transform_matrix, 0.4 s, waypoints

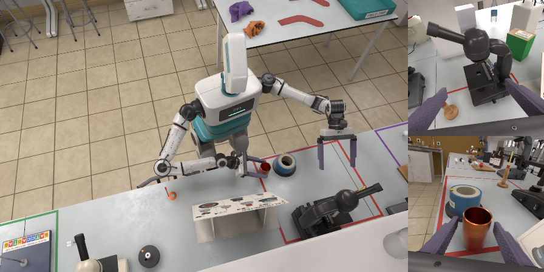R 424 37 53, 40 83 -38, 90 -44 0, 77. L 636 235 317, 73 -27 -63, -35 -94 0, 128. Base. Camera 893 -500 1449, -49 20 -85, 42 91 -3
right matrix: 0.166 0.900 0.404 0.424 0.347 -0.436 0.830 0.037 0.923 0.002 -0.385 0.053; gripper: 0.077
left matrix: 0.594 -0.347 0.726 0.636 -0.220 -0.938 -0.268 0.235 0.774 -0.001 -0.633 0.317; gripper: 0.128
base: 0.000 0.000 0.000

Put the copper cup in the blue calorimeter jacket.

right matrix: 0.278 0.900 0.337 0.425 0.578 -0.437 0.690 0.041 0.768 0.003 -0.641 0.081
